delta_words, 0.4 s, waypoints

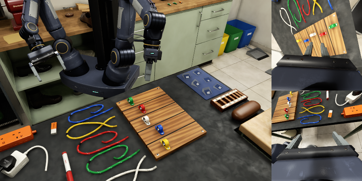R -399 551 801, 47 69 -55, -84 15 -53, 110. L 42 511 708, -12 92 -37, -3 37 93, 27. Camera 1558, -1 64 77, 100 1 0

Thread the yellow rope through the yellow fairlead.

R right 15 down 15 away 20 tipaway 7 cw 15 tipright 5 L left 20 down 10 near 15 tipnear 2 cw 19 tipright 23 close 7
